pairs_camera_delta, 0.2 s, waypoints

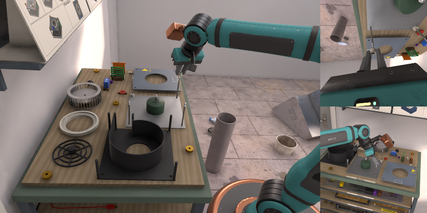R 83 -144 956, -20 47 86, -95 12 -28, 17. Camera 560, 7 -83 -56

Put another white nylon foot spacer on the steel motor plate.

position x=+0 y=+4 z=+1 rotation rx=+0.4 ry=+0.2 rz=-0.3 grip=-5
